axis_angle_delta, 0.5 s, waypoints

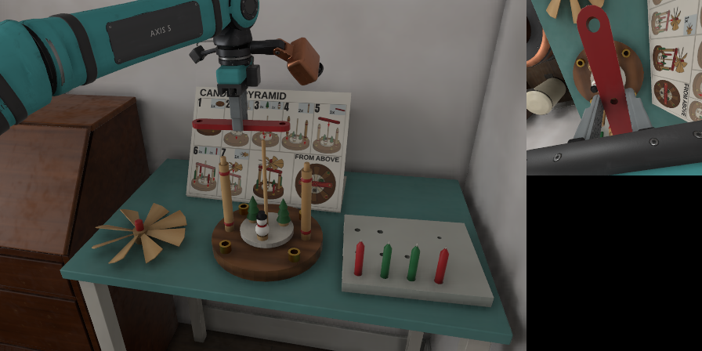R 700 64 1082, 1 -1 -100, 85 52 0, 31. Camera 151 -529 1394, 63 61 -48, 68 -73 -4

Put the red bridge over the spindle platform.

position: -1.8 -8.1 1.4; rotation: 0.44 0.11 -0.89 1.7; gripper: 0.0
